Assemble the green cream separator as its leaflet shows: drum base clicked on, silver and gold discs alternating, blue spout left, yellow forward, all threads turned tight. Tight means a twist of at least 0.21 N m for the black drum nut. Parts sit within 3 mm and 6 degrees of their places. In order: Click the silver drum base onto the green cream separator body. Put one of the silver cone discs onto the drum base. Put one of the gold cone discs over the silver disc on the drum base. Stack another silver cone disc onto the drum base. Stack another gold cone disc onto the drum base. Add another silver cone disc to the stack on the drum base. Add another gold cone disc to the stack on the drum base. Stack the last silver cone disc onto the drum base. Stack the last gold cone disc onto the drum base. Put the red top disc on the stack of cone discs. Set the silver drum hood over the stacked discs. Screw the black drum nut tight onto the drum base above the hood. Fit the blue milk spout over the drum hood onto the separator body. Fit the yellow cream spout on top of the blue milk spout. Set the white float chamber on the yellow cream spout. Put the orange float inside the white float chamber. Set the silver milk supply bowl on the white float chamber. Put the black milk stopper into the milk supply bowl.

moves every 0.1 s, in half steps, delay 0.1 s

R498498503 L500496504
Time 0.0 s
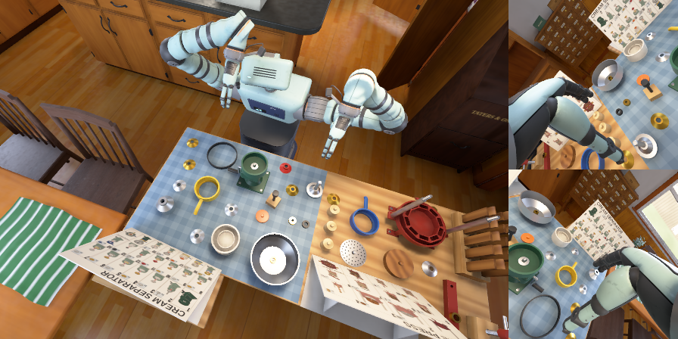C562 R486644399500600500462500408080t513490603i518589604m503590605e431633442 L568658359500600500538500593081t513510603i518411604m503410605e635660389

hold
R501500503501500498500
R503504502504502493500
R506508501506502490500e495508492 L499496502
R508514503508502486500e493508496
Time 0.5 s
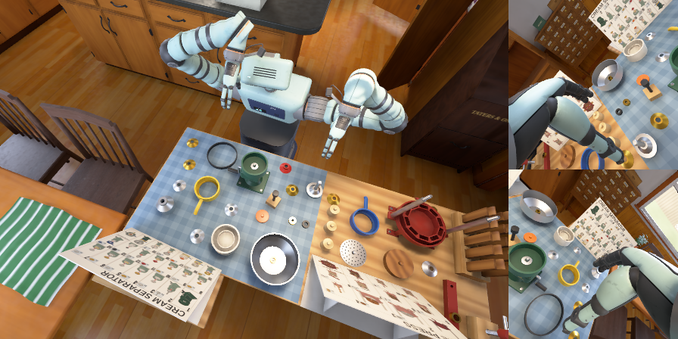C562 R486646399503600502461504408080t513490603i518589604m503590605e431634441 L568658360500600500538500593081t513510603i518411604m503410605e635660389

R511518502512504481500e491512492
R512520503518506476500e490516486
R518522504521508471500e488518485
R524524508523512467500e488518485
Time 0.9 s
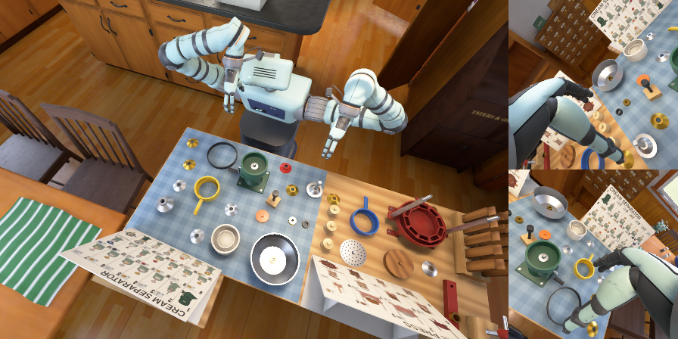C562 R490650399519597513460520411080t513490603i518589604m503590605e429636440 L568658359500600500538500593081t513510603i518411604m503410605e634660389

R527522510528514463500e486522484
R533520511534516457500e485524483
R538516514541522453500e485526483
R540508518548526450500e483528485
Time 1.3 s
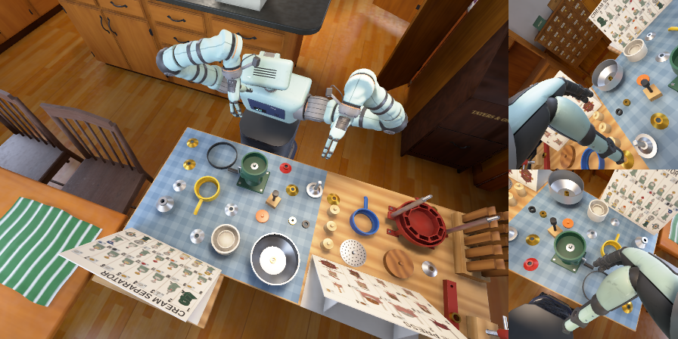C562 R498655401549582530461551424080t513490603i518589604m503590605e427640437 L568658359500600500538500593081t513510603i518411604m503410605e635660389

R540498518554532447500e482532484
R542484517566538444500e479534485
R541468514575540443500e480536483
R535454508584542444500e478538486
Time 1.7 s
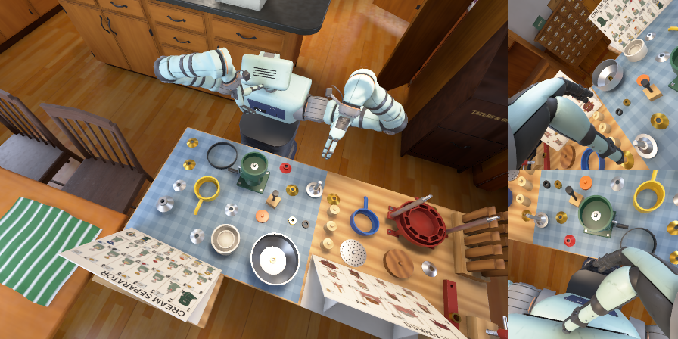C562 R508652405583538540475591466080t513490603i518589604m503590605e423646434 L568658359500600500538500593081t513510603i518411604m503410605e635660389

R525442497593544445500e478536491
R513428487599542447500e476534497
R499416478604538447500e475532503
R484410469602534446500e474526512
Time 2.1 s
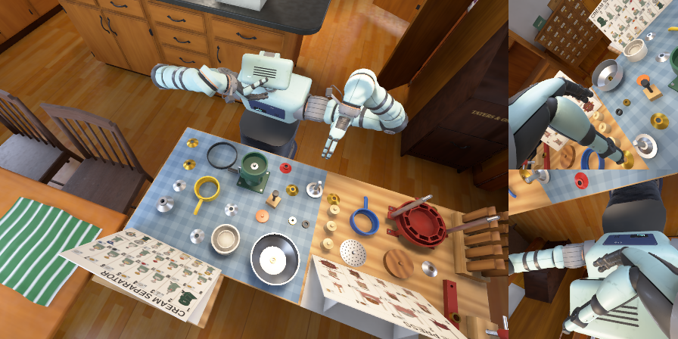C562 R514637402597479515515592537080t513490603i518589604m503590605e419653432 L568658359500600500538500593081t513510603i518411604m503410605e635660390

R468406461599532447500e472522522
R451408453597530447500e470520529
R436416444593530445500e471514536
R424430436591530446500e471510543
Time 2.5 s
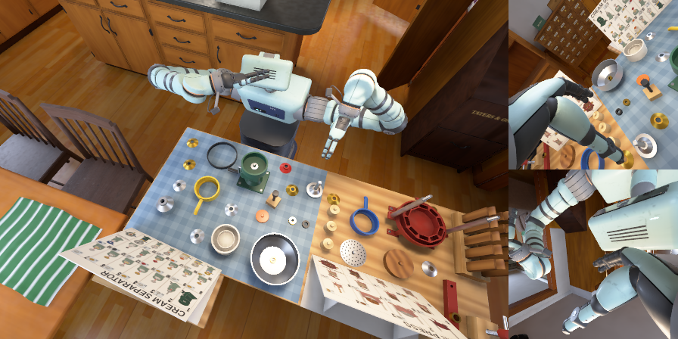C562 R505617390579450464555531578080t513490603i518589604m503590605e413657437 L568658359500600500538500593081t513510603i518411604m503410605e634661389

R414450427589534447500e471512546
R399476416590540450500e472514549
R387506413588548458500e476510549
R383536420581554468500e478512550
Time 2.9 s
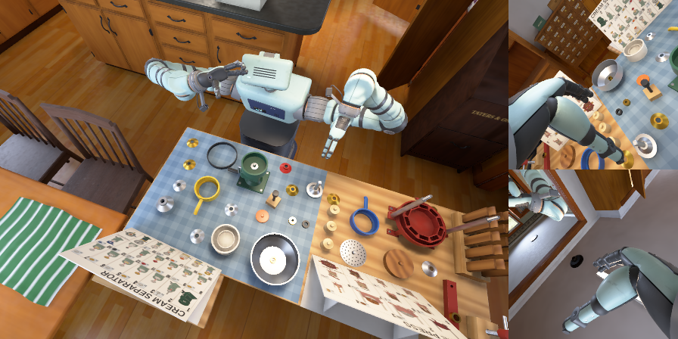C562 R484609371545469416572457554080t513490603i518589604m503590605e407658447 L568658359500600500538500593081t513510603i518411604m503410605e635660389

R386558438573556482500e480510547
R390574457568552493500e485510543
R395582479566548501500e487510539
R401588500563542504500e489510540
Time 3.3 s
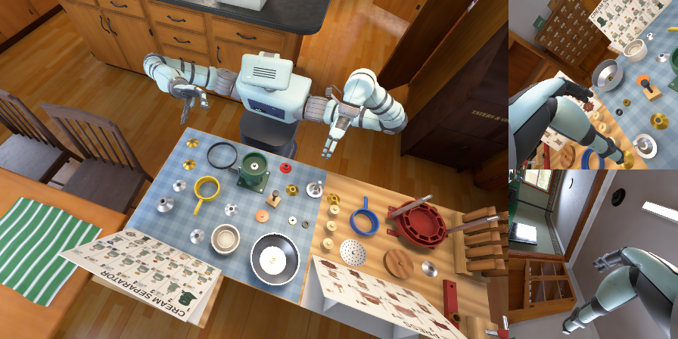C562 R458625358506517402574434493080t513490603i518589604m503590605e403660458 L568658359500600500538500593081t513510603i518411604m503410605e635660389

R403588519562536503500e491510541
R405584539560532498500e490512546
R405578558559528489500e492514551
R406568575557526481500e494516558
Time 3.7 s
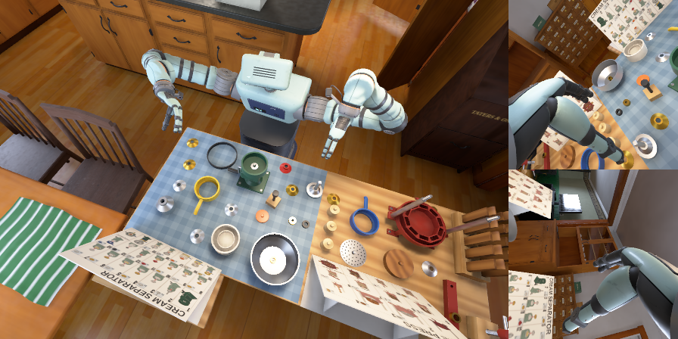C562 R436646364484559421566447447080t513490603i518589604m503590605e400663468 L568658359500600500538500593081t513510603i518411604m503410605e635660390

R410558588552526474500
R420544594545524467500
R433528592537522464500
R448518588528520466500
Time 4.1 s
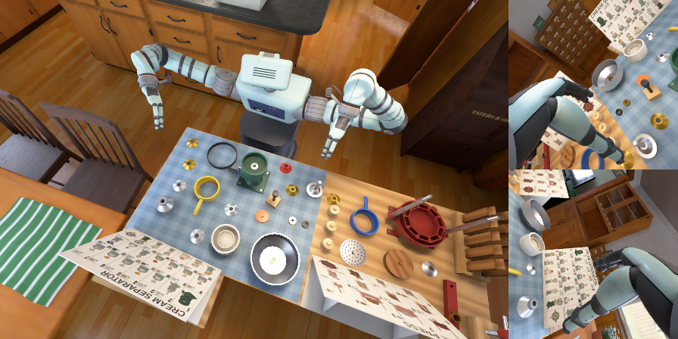C562 R418660383489586450543459420080t513490603i518589604m503590605e400667483 L568658359500600500538500593081t513510603i518411604m503410605e634660389

R459510576521516471500
R470504564518512476500
R478502550513510480500
R487500536508508486500
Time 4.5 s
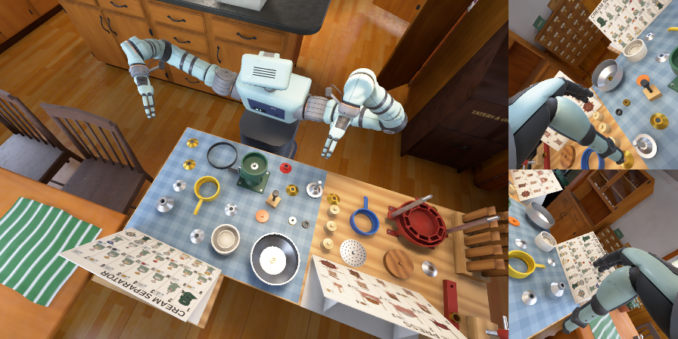C562 R410663400504593464526464410080t513490603i518589604m503590605e402670495 L568658360500600500538500593081t513510603i518411604m503410605e635660389

R493498522504504493500
R499496509502502497500
hold
R502496501
